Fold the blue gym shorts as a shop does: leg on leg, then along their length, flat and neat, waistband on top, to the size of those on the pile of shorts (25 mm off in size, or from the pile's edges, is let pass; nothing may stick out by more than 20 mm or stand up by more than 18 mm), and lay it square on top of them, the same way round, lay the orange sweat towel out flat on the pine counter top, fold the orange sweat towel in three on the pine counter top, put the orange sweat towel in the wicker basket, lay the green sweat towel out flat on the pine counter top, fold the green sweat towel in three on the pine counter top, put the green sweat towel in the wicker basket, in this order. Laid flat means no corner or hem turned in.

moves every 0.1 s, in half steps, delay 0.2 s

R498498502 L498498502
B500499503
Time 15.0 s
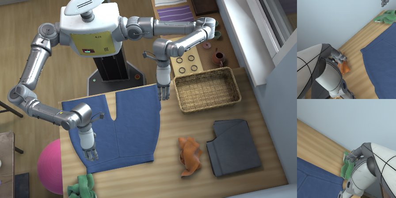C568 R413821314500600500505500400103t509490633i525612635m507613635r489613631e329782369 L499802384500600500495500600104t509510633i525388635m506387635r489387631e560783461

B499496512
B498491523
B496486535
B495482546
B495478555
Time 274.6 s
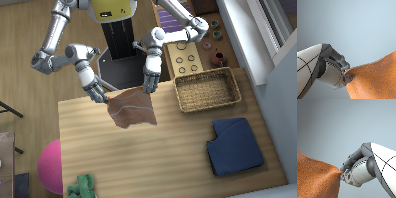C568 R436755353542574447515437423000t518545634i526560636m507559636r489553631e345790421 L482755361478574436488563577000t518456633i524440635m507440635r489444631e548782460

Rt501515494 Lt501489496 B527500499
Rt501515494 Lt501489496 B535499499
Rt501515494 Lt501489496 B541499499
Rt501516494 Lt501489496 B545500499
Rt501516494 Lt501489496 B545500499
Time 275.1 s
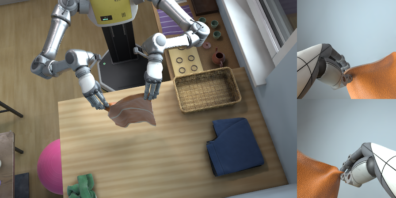C568 R438755340542574447514437423000t518545634i526560636m507559636r489553631e348790407 L484755348478574436488563577000t518456633i524440635m507440635r489444631e550782444

Rt501515494 Lt501489496 B543499498
Rt501515494 Lt501489496 B539499498
Rt501515494 Lt501489496 B533500499
Rt501516494 Lt501489496 B525500500
Rt501516494 L500494508t501489496 B515500500
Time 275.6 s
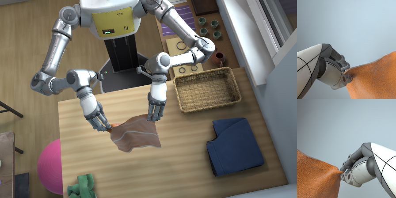C568 R440755319541574447514437423000t518545634i526560636m507559636r489553631e350790389 L486755327478574437488563577000t518456633i524440635m507440635r489444631e553782426

Rt501515494 Lt501489496
Rt501515494 Lt501489496
Rt501515494 Lt501489496
Rt501515494 Lt501489496
Rt501515494 Lt501489496
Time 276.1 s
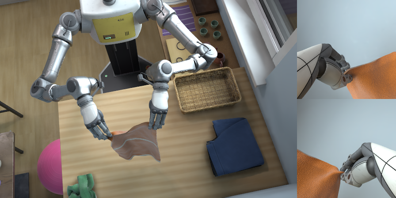C568 R441755313541574447514437423000t518545634i526560636m507559636r489553631e351790382 L487755321478574436488563577000t518456633i524440635m507440635r489444631e555782419

Rt501515494 Lt501489496
Rt501515494 Lt501489496
Rt501516494 Lt501489496
Rt501516494 Lt501489496
Rt501515494 Lt501489496
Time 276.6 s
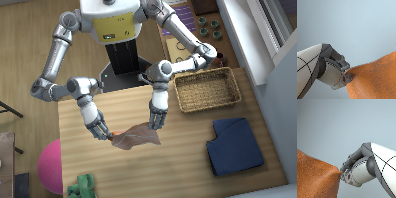C568 R441755312541574447514437423000t518545634i526560636m507559636r489553631e351790382 L487755320478574437488563577000t518456633i524440635m507440635r489444631e555782419

Rt501515494 Lt501489496
Rt501515494 Lt501489496
Rt501516494 Lt501489496
Rt501516494 Lt501489496
R500498500t501515494 L500498500t501489496
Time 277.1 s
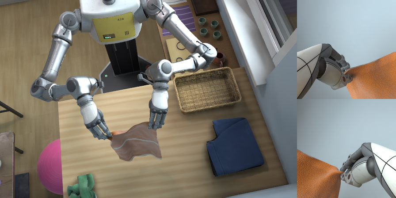C568 R441755312541574447514437423000t518545634i526560636m507559636r489553631e351790382 L487755320478574437488563577000t518456633i524440635m507440635r489444631e555782419

R503498485t501515494 L505498485t501489496
R508498470t501515494 L508498470498500500500t501489496
R512498461498500498500t501516494 L510500461t501489496
R511500457t501516494 L512500459498498500500t501489496
R511500457t501515494 L512500459t501489496
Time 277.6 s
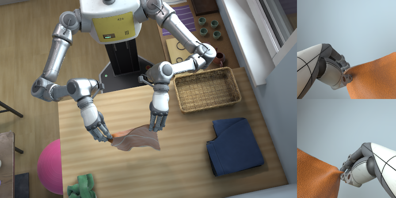C568 R442755309541574447514437423000t518545634i526560636m507559636r489553631e353789382 L488755317478574436488563577000t518456633i524440635m507440635r489444631e553782418

R509500457496502499500t501515494 L511500457496498499500t501489496
R509500457t501515494 L511500457t501489496
R511502455496500499500t501515494 L511500455496500501500t501489496
R511502455t501515494 L511502455496500501500t501489496e479498486
R509504455498500498500t501515494 L511504455496498501500t501489496e476496485
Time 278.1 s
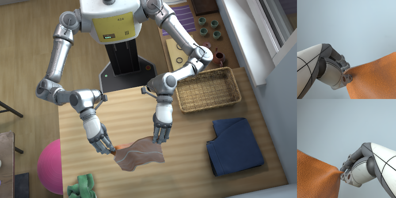C568 R445756297542573445513436425000t518545634i526560636m507559636r489553631e359789380 L491756305479573435488564576000t518456633i525440635m507440635r489444631e549782414

R509504453t501515494 L511506455t501489496
R508508451498502498500t501515494 L509510453t501489496
R508526451t501515494 L508524451t501489496
R509540453502500500500t501515494 L509540453502500500500t501489496
R506550468504498501500t501515494e518506498 L504552471504500499500t501489496
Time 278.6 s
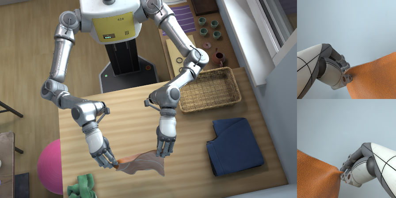C568 R448757283542572445513435425000t518545634i526561636m507559636r489553631e367787378 L494758291478572434487565575000t518456633i525440635m507440635r489444631e543781410

R500552490504498501500t501515494 L503554493504500499500t501489496
R494554520504500501500t501515494 L496554521504502499500t501489496
R492554540505500503500t501515494 L492552540506502501500t501489496
R490550551505498503500t501516494 L493550553508502500500t501489496
R489544555507498503500t501516494 L491542557508502500500t501489496e532528526
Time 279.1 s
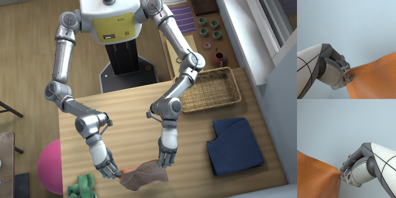C568 R449771277542574448514438423000t518545634i526560636m507559636r489553631e368791379 L495771285478574436488563577000t518456633i524440635m507440635r489444631e540787410

R488540562509498502500t501516494 L488538562508502498500t501489496e532520524
R488536568509498502500t501516494 L487536566508502498500t501489496
R488536570507498505500t501516494 L488536568508502500500t501489496
R488538568507498505500t501516494 L490538568508502500500t501489496
R489542564509496504500t501516494e465524518 L489542566510504498500t501489496
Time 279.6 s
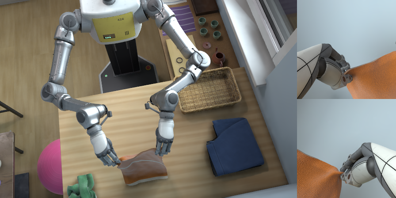C568 R446784294541578453517443420000t518545634i526560636m507559636r489553631e357804384 L492784302478578442489557581000t518456633i524440635m507440635r489444631e551797418

R488544562509496504500t501516494e467520517 L489546564510504498500t501489496i499508498
R488548562509498504500t501516494 L488548562510502498500t501489496
R491550563509498506500t501516494 L488550560510502498500t501489496
R490552561509498506500t501516494 L488550560510502498500t501488496e519518525
R490552559509498506500t501516494 L488552560512504498500t501488496m500504499r500501500e519518525
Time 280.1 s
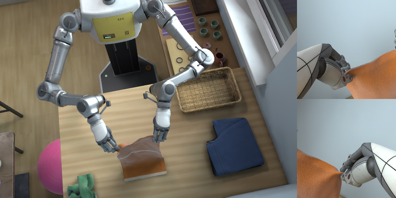C568 R443797311539582459521449417000t518545634i526560636m507559636r489553631e348812389 L490797319478583448491551585000t517457633i525441635m507440635r489444631e557805426

R490552559509496504500t501516494 L490552559512504498500t501488496e515520523
R490552559509496504500t501516494 L489552557510502498500t501487496i499508497e514524526
R489554557509498506500t501516494 L489552557510502498500t501487495
R489554557509498506500t501516494 L489554557510502498500t501487495m499504498
R489552557509498506500t501516494 L489552557510502498500t501487495i498509497m499505498r500501500
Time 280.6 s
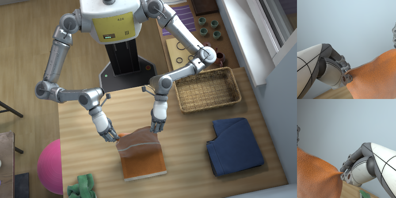C568 R440810325536586465524455414000t518545634i526560636m507559636r489553631e342818394 L487810333478587455494545589000t517456633i525441635m507440635r489445631e561809432

R489552557509498506500t501516494 L489552557512502498500t501487495
R491552555509498506500t501516494e482518520 L489552555512504498500t501487495
R491552555509498506500t501516494 L489552553512504498500t501487495
R493550553509498506500t501516494 L488552551511502496500t501486495
R493552553510496508500t501516494 L489552553511502496500t501486495
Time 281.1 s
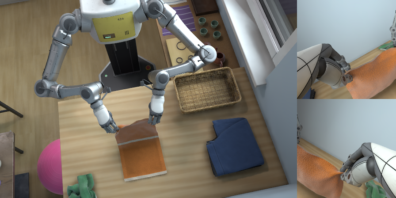C568 R438825340532591473528464411000t518544634i526560636m507559636r489553631e337825401 L484825349479591464496536593000t517457633i525441635m506441635r489446631e564816439

R492552551510496508500t501516494 L490550551512502498500t501486495e504516520
R490552551510498508500t501516494 L492550551512502498500t501486495e504514518
R490550551509498506500t501516494 L490550551511502496500t501486495e502518518
R492548549509498506500t501516494 L490550549511502496500t501486495e499520516
R494548548508498507500t501516494 L489548547511502496500t501486495e499520516
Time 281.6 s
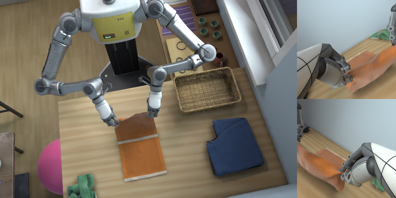C568 R435839354526595481532473409000t518544634i526560636m507559635r489553631e334831407 L482839362481594473499527596000t517457634i525441635m506441635r489446631e565822445

R494548548508498507500t501516494 L489548547510502498500t501486495e498520519
R493544546509498506500t501516494 L491544545510502498500t501486495
R493544546509498506500t501516494 L491544545509502496500t501486495
R493542544508498509500t502516494 L491542545509502496500t501486495
R493540544508498509500t502516494 L491542545509502496500t501486495
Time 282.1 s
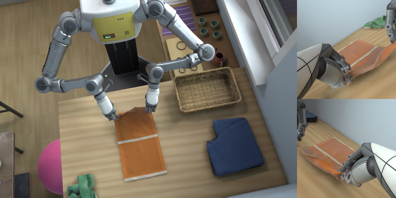C568 R433853368521597490535483408000t517544634i526560636m507559635r489553631e331838415 L480853376484597483501517598000t517457634i525441635m506441635r489446631e564829452

R493540542508500507500t502516494 L493540542509502496500t501486495
R494540540508500507500t502516494 L492538540509502496500t501486495
R494536540508498507500t502516494e497510513 L492536539509502496500t501486495
R494534538508498507500t502516494e496508511 L491534537509500496500t501486495
R493530536506500507500t502516494e499510513 L491528537509500496500t501486495
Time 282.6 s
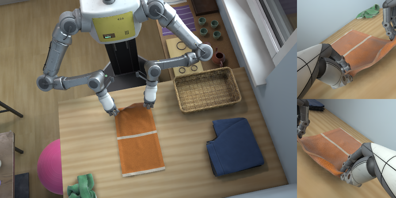C568 R431864378515599496537490407000t517544634i526560636m507559635r489553631e331842420 L478864387487599491503510599000t517457634i525441635m506441635r489446631e564834456

R496526538506500507500t502516494 L491524537507502496500t501486495
R496522538505498505500t502516494 L494522538505502497500t501486495
R493518536503498505500t502516494 L493520536505500497500t501486495
R493514534503500504500t502516494 L493516534505500497500t501486495e495510507
R494514532503500504500t502516494 L492512530504500497500t501486495e497506505
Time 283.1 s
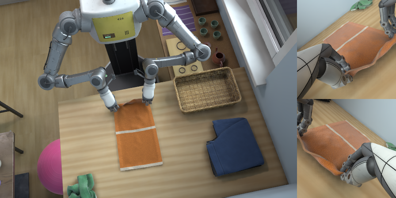C568 R430872388510600501538498408000t517544634i526560636m507559635r489553631e330845424 L476872396490599498505503600000t517457634i525441635m506441635r489446631e562838459

R498508519t502516494 L496506519t501486495e498504502
Rt502516494 Lt501486495
Rt502516494 Lt501486495
Rt502516494 Lt501486495
Rt502516494 Lt501486495
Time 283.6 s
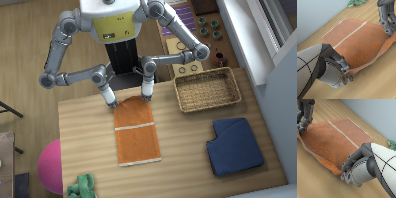C568 R428875394507600502538500408000t517544634i526560636m507559635r489553631e330848427 L475875402492600500504500600000t517457634i525441635m506441635r489446631e561840461

Rt502516494 Lt501486495
Rt502516494 L500500500t501486495
Rt502516494 Lt501486495
Rt502516494 Lt501486495
Rt502516494 Lt501486495
Rt502516494 Lt501486495
Rt502516494 Lt501486495
R499500504t501514495i498490497m499496498r500501500 L499498504t501488495i499507497r500499500
R497500507t501508497i498494498m499497499r500503500 L499498506t500494498i499504498m500502499r500497500
R496500509t499497500i499501500m500502500r500509500 L500500508t499503500i500497500m500497500r500491500
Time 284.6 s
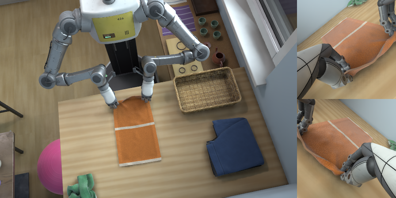C568 R428875394507600503538500408000t517544634i526560636m507559635r489553631e330848427 L475875402492600500504500600000t517457634i525441635m506441635r489446631e561840461

R496500509t499494500i499503499m500504500r500506500 L500500510t499506501i500495501m500495501r500494500
R496500509t499496500i500502499r500507500 L500498510t499506501r500493500
R498498509t499496500i500502499m500503500 L500498510t499505500i500496500m501497500r500496500
R498498509i500503500m500503500r500504500 L500500510m500497500r500496500
R496498509t500498500i500504500r500503500 L500500510t500502500i500498500m500498500r500497500
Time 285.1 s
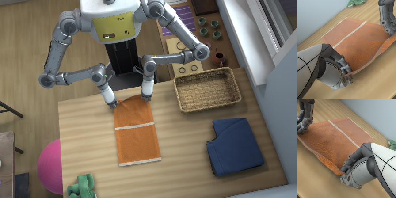C568 R428875396507600503538500408007t517539634i525563635m506562635r489561631e329848428 L475875404492600500504500600009t516462634i525437636m506437636r489437631e561840462

R496500509t500497500i500505500m500504500r500504500 L500498510t500502500i500498500m500498500r500497500
R496500509i500505500 L500498510i500498500
R498498509t499496500i499505500m500503500r500504500 L500500508t499503500i500497500m500496500r500496500
R496498509m500502500 L500500508i500497500r500497500
R496500509t499496500i499504500m500504500r500504500 L500498510t499503500i500497500r500497500
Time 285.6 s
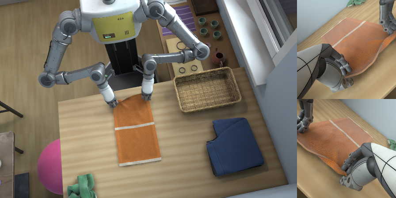C568 R427875398507600503538500408017t516535634i525569635m506567635r489567631e329848430 L475875406492600500504500600015t516465634i525433635m507434635r489433631e561841464

R496500509i500504500m500503500 L500498510i500498500m500498500
R498498509t499496500i500504500m500504500r500504500 L500498510t500503500i500497500m500498500r500498500
R498498509t499494500i500506500m500506500r500506500 L500498510t499506500i500494500m500494500r500495500
R497494507500502500500t499491500i500509500m500509500r500509500 L499494506500498498500t499509500i500492500m500492500r500492500
R497486505500506502500t498490500i500513500m500510500r500511500 L496484503502496498500t498510500i500490500m500489500r500489500
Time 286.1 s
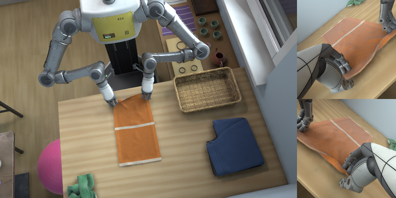C568 R426875399507600503538500408026t515530634i524575635m506571635r489571631e328849431 L475875408492600500504500600023t515469634i525430636m506430635r489429631e562841465

R498472502501508504500t498489500i501512500m500511500r500511500e545546529 L490472500502492498500t498511500i500489500m500489500r500489500e439568521
R498464500501512506500i501505500e598602586 L492464500501488496500t499509500i500491500m500491500r500491500e376628561
R494466501501514506500i500499500e618604598 L499468504503486495500e368614554
R493472504501512506500i500497500e603568571 L499472504503488495500e399568523
R496484501501508504500e565534536 L498484500501492496500e438534505
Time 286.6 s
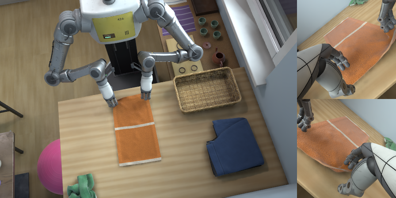C568 R426870400505600503533501406054t513517634i525590635m506585635r489586631e338859439 L474870408494600501499499600051t513483634i525415636m506415636r489415631e549855470

Re529514512
L500498500
hold
hold
hold
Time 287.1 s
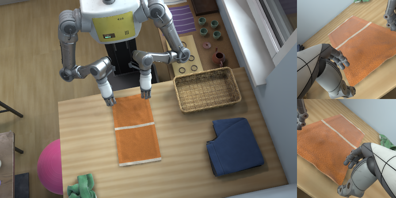C568 R424866400503600504527503404055t513515634i525587635m506587635r489587631e352869449 L474866409496600502493498600056t513485634i525413636m506413636r489413631e535864473

R500504502498500500500t500501500 L498504502t500499500i500501500m500501500r500501500
R501512504496500501500t500502500i500498500m500498500r500498500 L498512502498500498500t500498500i500502500m500502500r500502500
R503520505494502499500t500504499m500499500 L497522505493498497500t501494500
R503526505492502500500t501508499i500496500m500498500r500498500 L497528505491498498500t500498500
R503530505492502500500t500501500i500498500m500498500 L497530505491498498500t500498500i500502500m500501500r500501500
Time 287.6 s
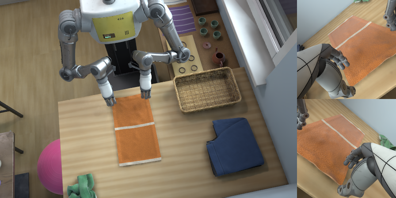C568 R425868400503600502527501404053t513516634i525586635m506586635r489586631e351869451 L474868409497600501493499600053t513484634i525415636m506414636r489414631e535865475

R503530505492502500500t500503500i500498500r500498500 L496528503491498498500t500494499i500505499m500503499r500502500
R505524503494502499500t500498500r500499500 L496524503t500499500i500501500m500501500
R503516504494500499500t500499500m500499500r500499500 L496516503496498499500t500495500i500502500m500502500
L498508502t500503500i500499500
Lm500501500
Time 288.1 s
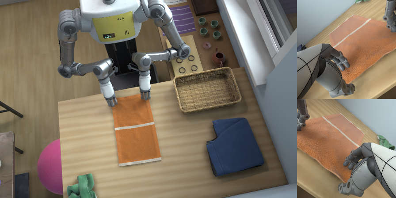C568 R426875401503600495525495403047t514520634i525583635m506584635r489584631e348870458 L473875409499600495491505599045t514479634i525418635m506417635r489416631e536866482

hold
L500498500
hold
R500502500 L500500502
L500502502
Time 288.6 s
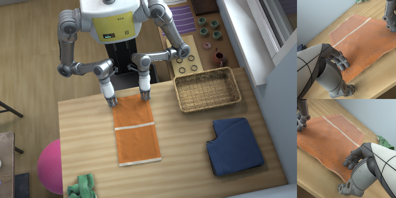C568 R426876401503600494525493403048t513519634i525583635m506583635r489584631e347870458 L473876409499600494490506599047t513481634i525418635m506417635r489416631e536866482

R498504502
hold
L500502502
Rt500501500i500499500m500498500r500498500 L500502500t500499500i500501500m500502500r500502500
R500502498t500502500m500499500r500495500 Lt500498500m500501500r500505500
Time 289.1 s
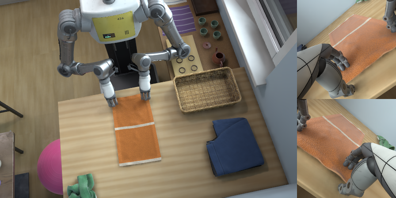C568 R426876401503600494525494403047t513519634i525583635m506583635r489583631e347870458 L473876409499600494490506599047t513481634i525418635m506417635r489417631e536866483

R501502496t500507500i500497500m500498500r500494500 L500502498t500493500i500503500m500502500r500506500
R501502496t501512498i500494499m500497499 L501502496t501487498i499506499m500503499
R501502496t501512498 L501502494t501488498m500503499
R501502496t501513497i499492499m500496499r500497500 Lt501487498i499507499m500505499r500503500
R502500498t500509498i499493499m500496500 L499500496t500495499i500504500m500503500r500503500
R502500498t500507499m500496501r500497500 Lt500492499i500506500m500504500r500503500
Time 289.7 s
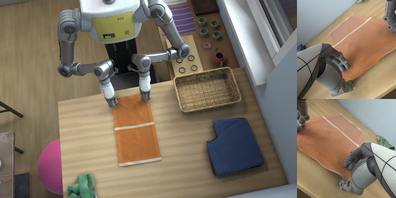C568 R426876399503600494525494403031t515530632i525577634m506579634r489577631e347870457 L473876408499600494490506599031t515470632i524423634m506422634r489423631e536866482

R502502498t499505499i500495499m500496500r500497500 L499500496t500494499i500506500m500504500r500504500
R502502498t499505500i500496500m500496500r500496500 L501500496t500494499m500504500
R502502498t499504500i500496500m500496500r500496500 L501502496t499495499i500505499m500504500r500504500
R501502496t499504500i500496500r500497500 L500502498t499495499i500505499m500504500r500504500
Rt499504499i500496500m500496500r500496500 L500500498t499496499r500504500
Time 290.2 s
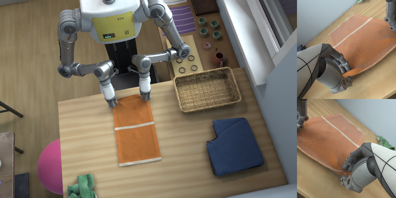C568 R427877398503600494525493403015t517540631i524569634m506573634r489572631e348869457 L473877406499600493490506599015t517461631i524430634m506428634r489428631e536866481

R502504498t499504499i500496500m500496500 L499502496t499497499i500504499m500503500r500503500
R501504496t499504499r500496500 L499502496t499497499i500503499m500503500r500503500
Rt499504499i500497499m500497500 L499502496t499497500i500503500
R501504496t499505499i500497499m500497500r500497500 L501502496t499497500
R501502496t499505499 L501502496t499497500i500502500m500501501r500501500
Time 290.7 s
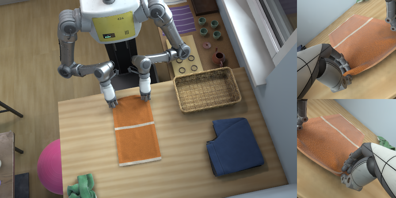C568 R427877397503600494525493403007t518543631i524564634m506568633r489567631e348869456 L473877405499600493490506599006t518457630i524435633m506433633r489433631e536866480

R501502496t499505499 L499502496t499496499i500503500m500502501r500502500
R501504496t499505499i500497500m500499501r500498500 L499502494t499495499
R501502496t500506498m500499500 L501504494t499495498i499504499m500502500r500503500
R501502496t500506498i500496500m500499501 Lt500494498m500502500
Rt500507498i500496499m500498500r499498500 L500502498t500493498r500502500
